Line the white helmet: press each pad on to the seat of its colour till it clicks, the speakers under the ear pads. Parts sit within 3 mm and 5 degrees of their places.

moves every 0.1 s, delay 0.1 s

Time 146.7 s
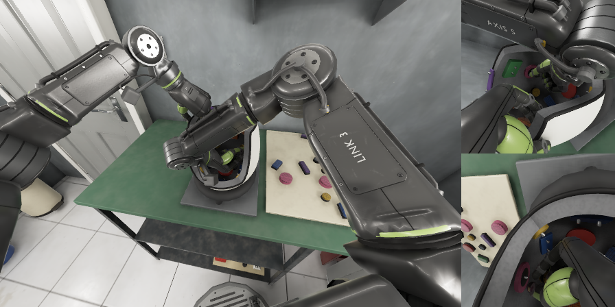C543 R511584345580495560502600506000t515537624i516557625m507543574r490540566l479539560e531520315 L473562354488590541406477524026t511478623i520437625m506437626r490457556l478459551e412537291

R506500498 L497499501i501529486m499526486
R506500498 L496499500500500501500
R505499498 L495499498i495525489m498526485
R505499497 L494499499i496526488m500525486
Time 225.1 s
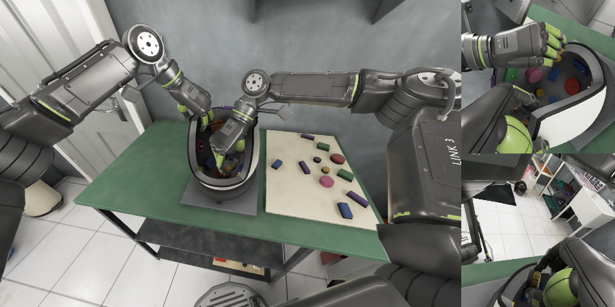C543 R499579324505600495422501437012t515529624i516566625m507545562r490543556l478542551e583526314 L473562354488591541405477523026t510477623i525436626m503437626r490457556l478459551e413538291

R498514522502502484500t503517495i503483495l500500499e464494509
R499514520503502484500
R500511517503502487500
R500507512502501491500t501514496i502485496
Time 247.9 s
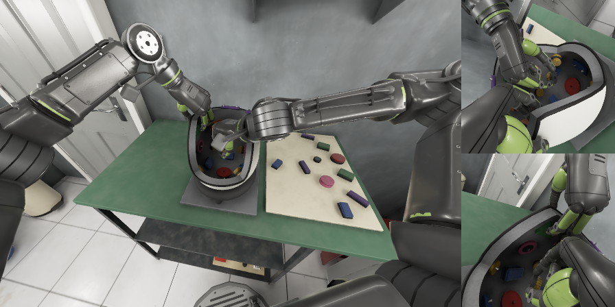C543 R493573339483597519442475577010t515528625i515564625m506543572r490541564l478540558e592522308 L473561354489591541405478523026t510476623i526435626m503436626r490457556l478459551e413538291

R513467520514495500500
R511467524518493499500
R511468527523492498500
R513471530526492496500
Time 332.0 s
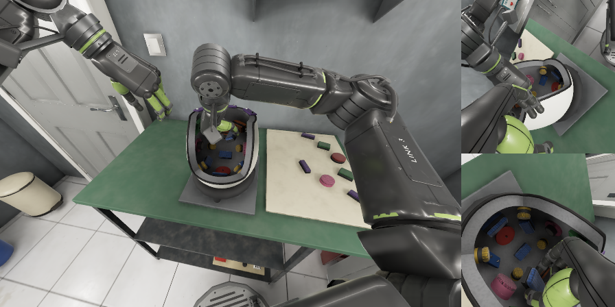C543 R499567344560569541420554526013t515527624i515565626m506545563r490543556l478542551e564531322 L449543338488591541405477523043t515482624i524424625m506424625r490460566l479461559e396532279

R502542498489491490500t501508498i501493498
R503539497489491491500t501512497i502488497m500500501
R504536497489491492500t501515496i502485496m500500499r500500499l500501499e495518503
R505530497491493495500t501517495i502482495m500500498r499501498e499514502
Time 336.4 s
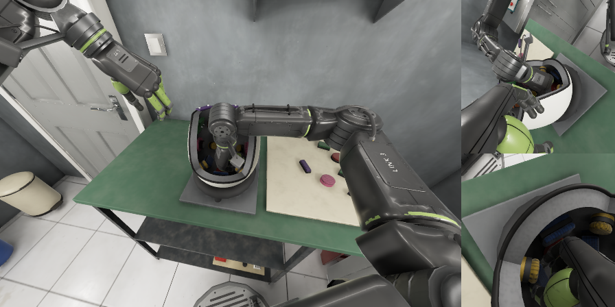C543 R509596343563568538429570495007t513537621i514573624m507545563r490543556l478542551e570547324 L450542339488591541405478523043t515482624i524424625m506424625r490460566l479461559e397532280

R498499498t500497500i498502500
R499501497500499499500i495502499
R497501498i498501499
R495501499500500500500
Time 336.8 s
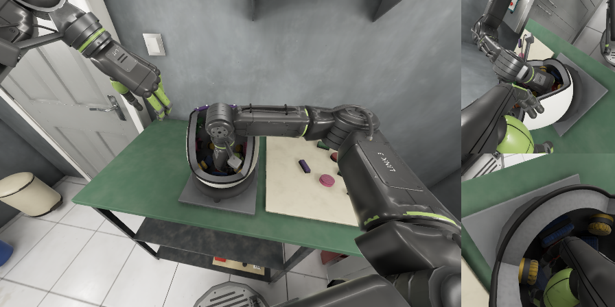C543 R507596343563567538429570495012t513532622i515574624m507544563r490543556l478541551e567547323 L449542338488591541405477523043t515482624i524424625m506424625r490460566l479461559e396532279

R492495500500501502500i499498500
R489487501500502504500t500505499i500494500
R489479500500507509500
R491474497499512514500t500506499
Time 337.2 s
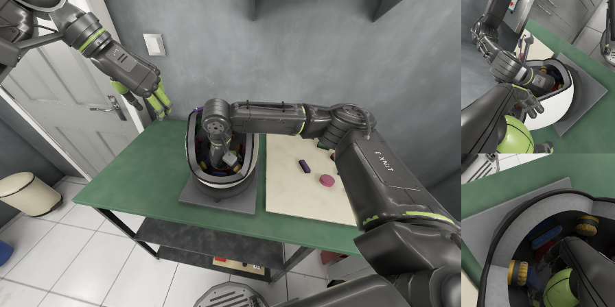C543 R503593343561570536426567497010t513532622i514571624m507544563r490543556l478541551e565546324 L449542338488591541405477523043t515482624i524424625m506424625r490460566l479461559e396532279

R495469496498517519500t501492501i500500501m500499505r500498503l501499504
R498465495497521522500t501489502m500500506r500498507l501499503
R500462495496522523500t501489502i500502501m500501507l500500504e524493493
R502461496495523523500m500500503r500500503l500499504e527492491
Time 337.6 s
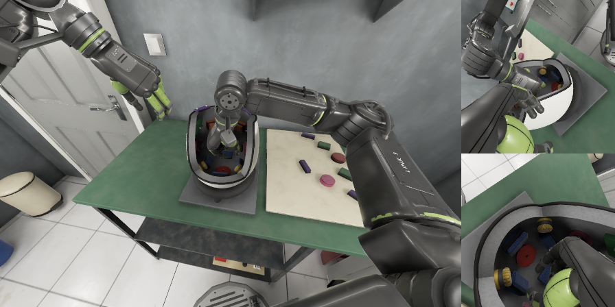C543 R501580341545587518411542517015t514527623i515570625m507544568r490540561l478540554e572544322 L449542338488591541405478523043t515482624i524424625m506424625r490460566l479461559e396532279

R505460497493523523500t501497501m500500502r500500502l500499504
R509460497492523522500t501493501i500506500m499500502r500500502
R515460499491523522500t501483501i500517500
R520460502491523521500m500500502r500500502l501500501
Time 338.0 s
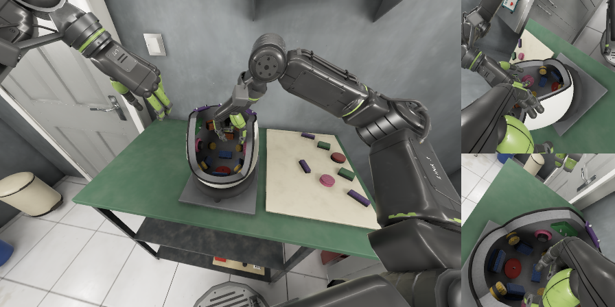C543 R502563339514599498412514546024t515520624i515574625m506544571r490540564l478539558e584542318 L449542338488591541405478523043t515482624i524424625m506424625r490460566l479461559e396532279

R526466505492522518500m500500503
R531473507494520515500
R534482510496517510500
R534491512498515506500
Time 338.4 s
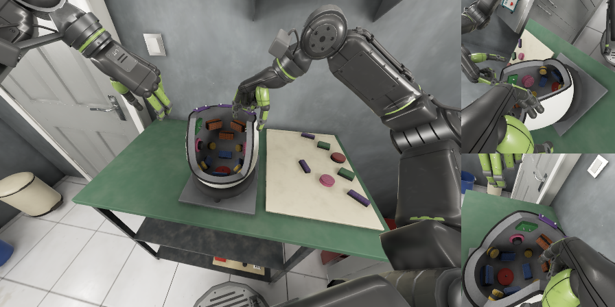C543 R513549341485598487430498571044t515506625i515588625m506544574r490540566l479539559e598542310 L449542338488591541405477523043t515482624i524424625m506424625r490460566l479461559e396532279

R533499513499513502500
R533504513499512499500
R537509514499512497500e518503483
R542514515498513496500e519504481
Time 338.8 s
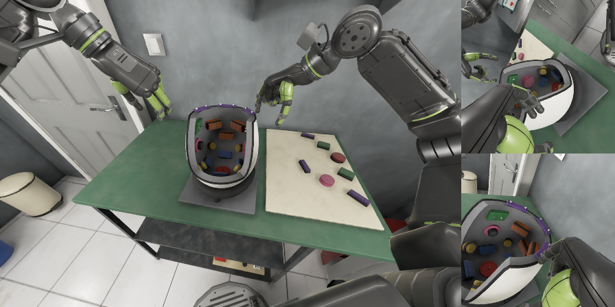C543 R528550348480597489445498584045t515506625i515588625m506544574r490540566l479539559e607545302 L449542338488591541405477523043t515482624i524424625m506424625r490460566l479461559e396532279

R547520516498514495500e517505481
R550525516498514493500
R551526516498514492500
R551527515498515492500
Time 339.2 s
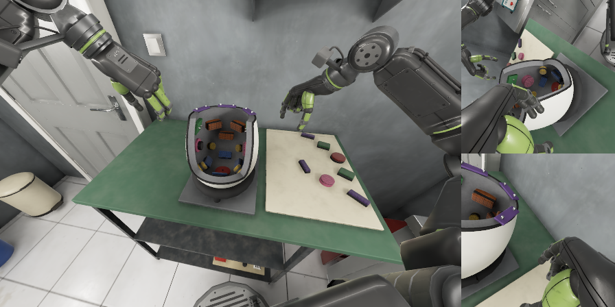C543 R550560355485598489465505593045t515506625i515588625m506544574r490540566l479539559e615547293 L449542338488591541405477523043t515482624i524424625m506424625r490460566l479461559e395532279

R550529514498515492500
R549529514498515492500
R549529513498515492500
R549530512499515492500
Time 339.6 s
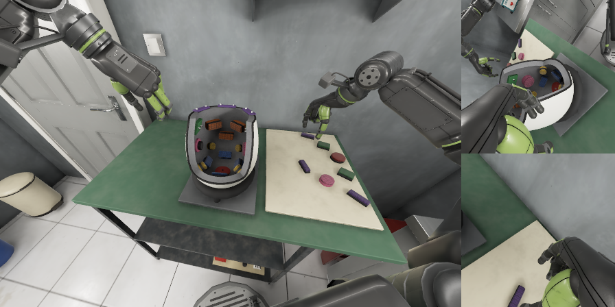C543 R573573362494599488488511599045t515506625i515588625m506544574r490540566l479539559e620550286 L449542338488591541405477523043t515482624i524424625m506424625r490460566l479461559e395532279

R549531512500514492500
R550530512500514492500
R550530511501514492500
R548531510501514492500
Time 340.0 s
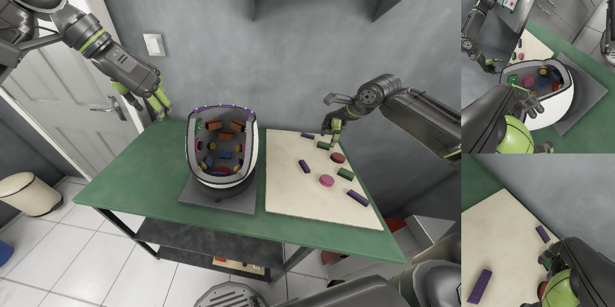C543 R596587368502599487511513599045t515506625i515588625m506544574r490540566l479539559e622552282 L449542338488591541405477523043t515482624i524424625m506424625r490460566l479461559e395532279

R544529509502512493500
R540527508502510493500
R533523506502508494500
R524519504502506495500
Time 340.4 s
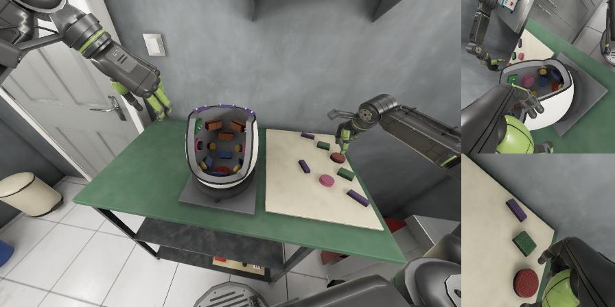C543 R615601373510599488530509595045t515506625i515588625m506544574r490540566l479539559e623554280 L449542338488591541405477523043t515482624i524424625m506424625r490460566l479461559e395532279

R513516502
R503513500
R499507499500500499500
hold
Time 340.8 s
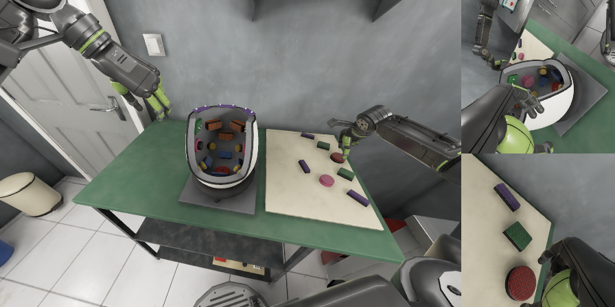C543 R621608374512599488534507594045t515506625i515588625m506544574r490540566l479539559e622556281 L449542338488591541405477523043t515482624i524424625m506424625r490460566l479461559e395532279

hold
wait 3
R498498498
hold
hold
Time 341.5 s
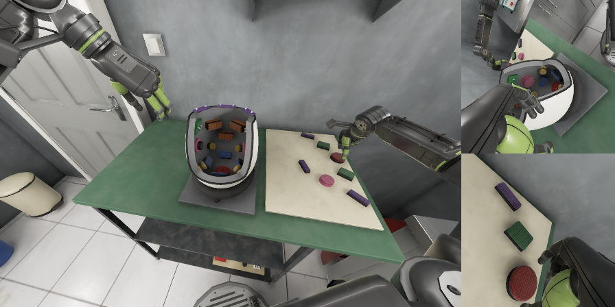C543 R620608374513598488534507594045t515506625i515588625m506544574r490540566l479539559e622556281 L449542338488591541405477523043t515482624i524424625m506424625r490460566l479461559e395532279

hold
R499504498
R499510498501500499500e501497501
R499512498e499499501
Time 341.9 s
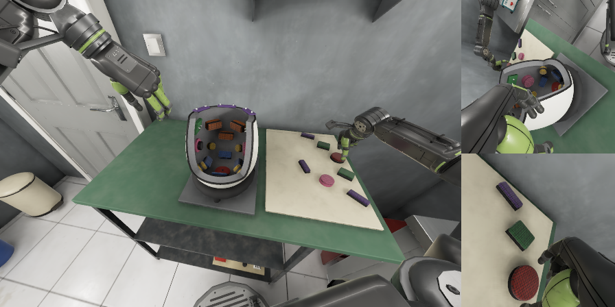C543 R620610374513598488534507594045t515506625i515588625m506544574r490540566l479539559e622556281 L449542338488591541405477523043t515482624i524424625m506424625r490460566l479461559e395532279

R499509499t500499500i501499500
R499508499t500508500i501490500m500500499r500500499
R499505499t500503500i500495500m500499500r499500500
Rt500508500i500495500
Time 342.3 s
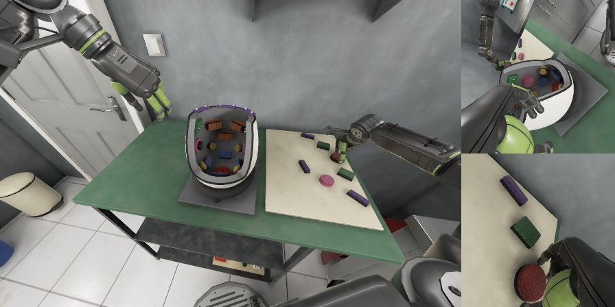C543 R620615374514598489534506594039t515509625i515583625m506544574r490540565l479539559e622556281 L449542338488591541405477523043t515482624i524424625m506424625r490460566l479461559e395532279

Rt500502500i500497500m500500501r500500501
hold
Rt501510499i501487499m500500499r500500499
Rt502534492i503467491m500500497r500500497l500500498
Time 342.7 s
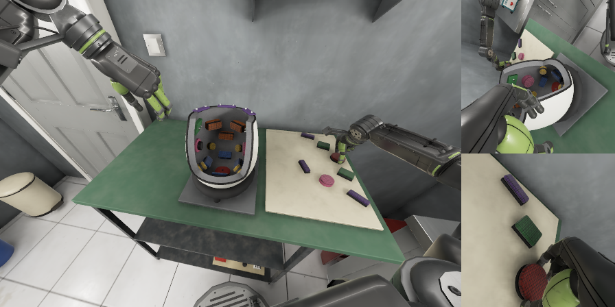C543 R620615374514598489534506594036t515511625i515580625m506544575r490540566l479539559e622556281 L449542338488591541405477523043t515482624i524424625m506424625r490460566l479461559e395532279

Rt505552481i507451479
Rt505549482i507453480m500500497r500500497l501500497
Rt504544485i507457484m500500497r500500497
Rt502535490i506463489m500500497l501501498
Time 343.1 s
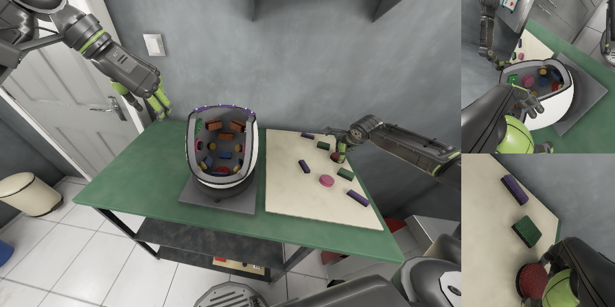C543 R620615374514598489534506594031t516516624i514579625m506543571r490540563l479539557e622556281 L449542338488591541405477523043t515482624i524424625m506424625r490460566l479461559e395532279

Rt500524495i504469494m500500497r500500497l500500498
R499495499t500516497i502478496m500500497l500500498
R499491499t501511499i498485498m500500497r500501497l500500498
R499486499t502509499i500489499m500500497r500501497l500501498
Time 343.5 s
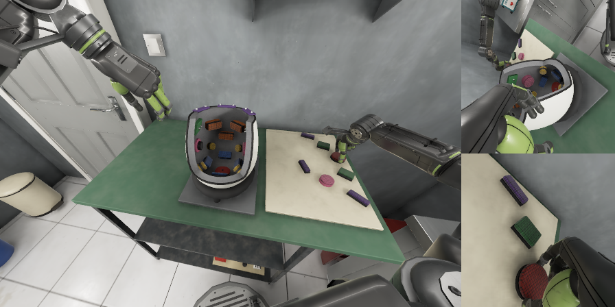C543 R620614374514598489534506594033t514513624i516578625m506544567r490540560l479540554e622556281 L449542338488591541405477523043t515482624i524424625m506424625r490460566l479461559e395532279

R499484498t502508499i500492499m500500497l500501498
R499489498t502507500i501494500m500501498r500501499l500501499
Rm500501500r500501501
Rt501512499i501490499l500500501
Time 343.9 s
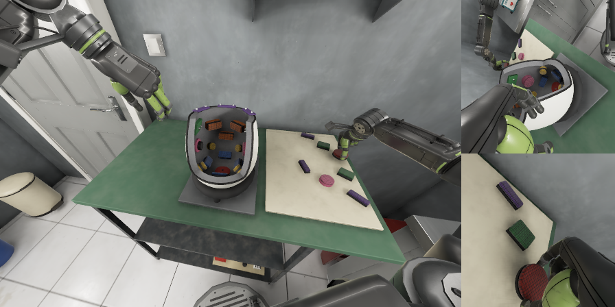C543 R620609373514598489534506594035t515512624i515578625m506544564r490541557l478541552e623555280 L449542338488591541405477523043t515482624i524424625m506424625r490460566l479461559e395532279

Rt500517498i501485498r499501500
R499497499t501520497i502481496m500500499r499501499l500500499
R496489499501498501500t501519498i502482497r500501498
R490480499502494503500t501516498i502484497r500501498l500501498
R479475499504487506500t501514498i501486498
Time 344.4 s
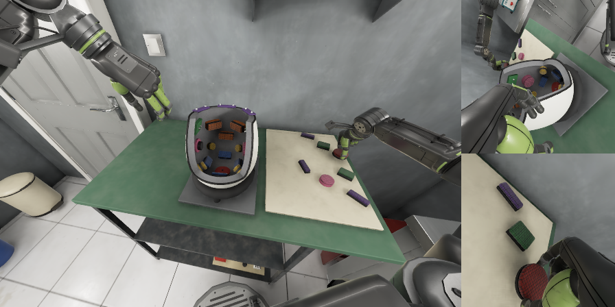C543 R619608374513599490533506594033t515513624i515578625m506545564r490543557l478541552e623555280 L449543338488591540405477523043t515482624i524424625m506424625r490460566l479461559e395532279

R468474499506481510500t501512499i501488499m500501499
R458471499508477513500i501489499
R453468498511475514500t501511499
R450466497513475515500i500490499
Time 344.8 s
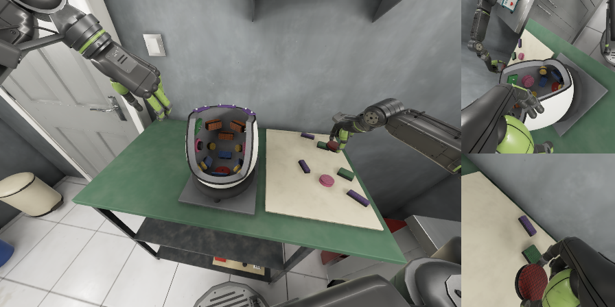C543 R606597374501600500506500600034t515512624i515578626m506545563r490543556l478542551e625553276 L449542338488591541405477523043t515482624i524424625m506424625r490460566l479461559e395532279

R450466496514477516500t500510499
R450465496514480516500
R451465496513483517500i501490499
R451465495512485518500t500509499
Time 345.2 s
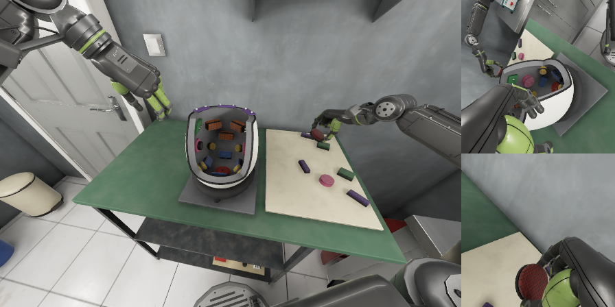C543 R583582374477596517474477594035t515512624i514578626m506545563r490543556l478542551e626552272 L449542339488591541405477523043t515482624i524424625m506424625r490460566l479461559e395532279

R451466494511486518500i501491499
R451465494509488518500m500499501l501500501
R452466494506489519500t500511499i501490499
R451466494504490519500t501512499i502489498
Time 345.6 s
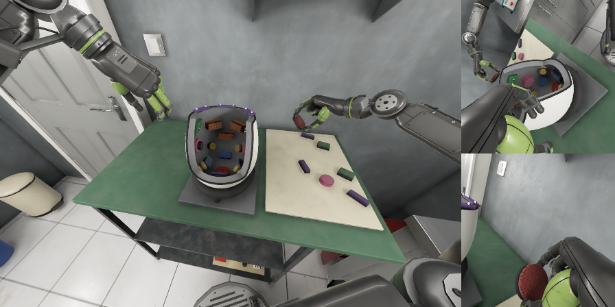C543 R561567372448582524464454581035t515512624i514578626m506545563r490543556l478542551e626552273 L449542339488591541405477523043t515482624i524424625m506424625r490460566l479461559e395532279

R450467493502491519500m500500499e492502519
R449469492499491518500e490502522
R448472492496491516500t501515498i501487498e488503525
R450478491494491513500t501518498i501484498
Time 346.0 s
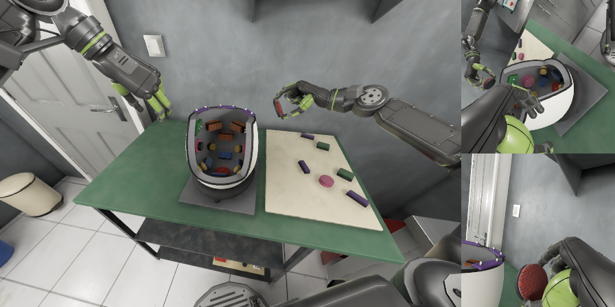C543 R539553369425564516467442575034t515512624i515578625m506545563r490543556l478542551e622554281 L449543339488591541405477523043t515482624i524424625m506424625r490460566l479461559e395532279

R453482490494492509500t501519498i501483498l500500499
R457489490494492503500t501517498i501484498
R459496489493491499500t501516498
R459503488493491493500t501513499i502487498e480490525 Le501500501
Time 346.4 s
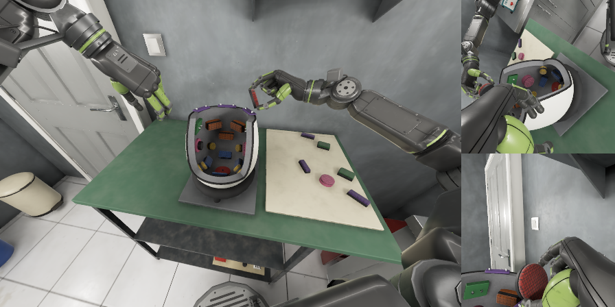C543 R518544365416554500465445576034t515513624i515578625m506545563r490543556l478542551e616554293 L449542338488591541405477523043t515482624i524424625m506424625r490460566l479461559e395532279

R458510485494491488500t500511499i501489498e477485525
R459518483494491482500t500509500i501490499e473482526
R462525483494492477500l500500501e469478526
R467530483495494472500t501514499i501488499
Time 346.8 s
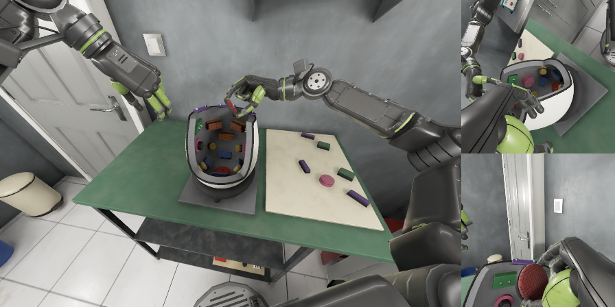C543 R500550358428567482445461574034t515512624i515578625m506545563r490543556l478542551e606548304 L449542338488591541405477523043t515482624i524424625m506424625r490460566l479461559e395532279

R471534482496496469500t502518498i502484498
R479534485497500470500t502519497i502484497
R486533487499502471500t501516498l501500500
R491532489500504472500t501514498i501487498
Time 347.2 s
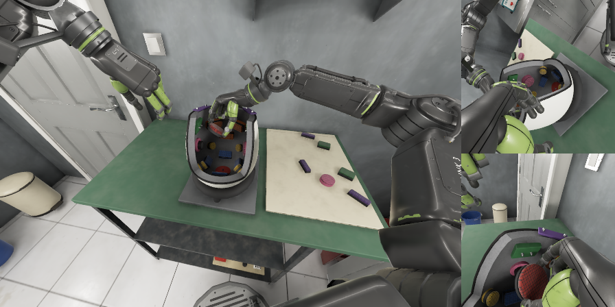C543 R489565352464590473432495573034t515512625i515578626m506545563r490543556l478542551e591536313 L449542338488591541405477523043t515482624i524424625m506424625r490460566l479461559e396532279

R495533491501506474500t501511499i501489499e465479510
R501536493503509476500i501490499e468482507
R505538493504511478500t501511499e471489506
R508537494504511483500e477495505
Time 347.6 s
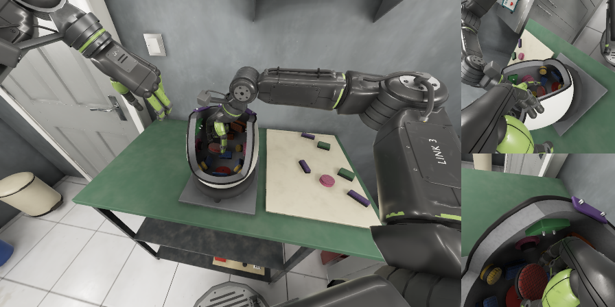C543 R489582348500597476442519579034t515512625i515578625m506545563r490543556l478542551e577528317 L449542338488591541405477523043t515482624i524424625m506424625r490460566l479461559e396532279

R508532495504509489500
R506524496503506494500t501513499i501488499
R504517496502503497500t501514498i501487498
R502508497t501515498i501486498
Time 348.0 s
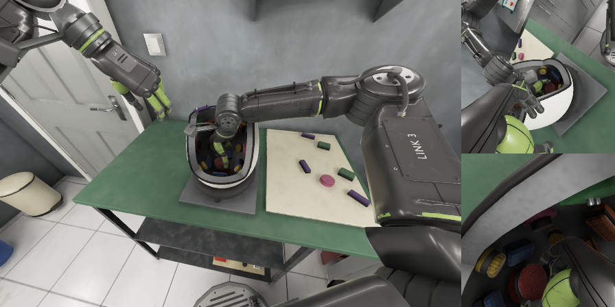C543 R492596347515597480458525588034t515512625i515578626m506545563r490543556l478542551e570527319 L449542338488591541405477523043t515482624i524424625m506424625r490460566l479461559e396532279

Rt501513499i501487498
Rt501512499i501488498
Rt501511499i501489498
hold
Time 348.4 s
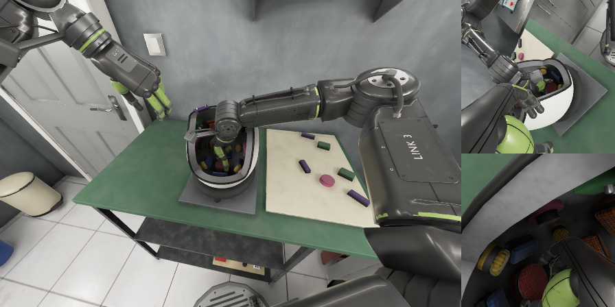C543 R492599346516597481459524588034t515512624i515578625m506545563r490543556l478542551e569528320 L449542338488591541405477523043t515482624i524424625m506424625r490460566l479461559e396532279

Rt501514499i501488499
Rt501517498i501485498
R501500499
Rt500515498
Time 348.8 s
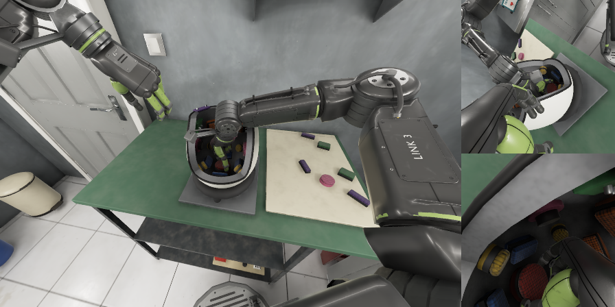C543 R492598347516597481459524588034t515513624i515578625m506545563r490543556l478542551e569528320 L449542338488591541405477523043t515482624i524424625m506424625r490460566l479461559e396532279

R501499499t500514499i501486498
Rt500512499i501487498
Rt500511499i501488499
R500500499t500510499i501489499
R500501498500500499500i501490499
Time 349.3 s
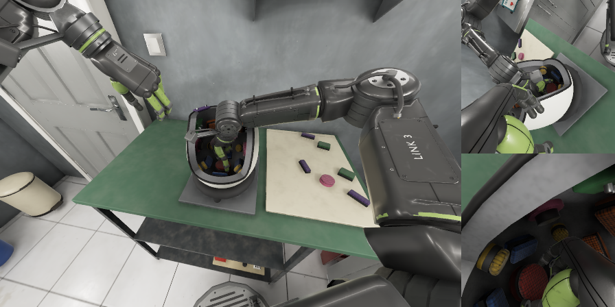C543 R493599347516597481459524588034t515512625i514578625m506545563r490543556l478542551e569528320 L449542338488591541405477523043t515482624i524424625m506424625r490460566l479461559e396532279

R500502497t501510499
R500503497500500499500
R500503498t501511499
R500503498t501512499i502489499
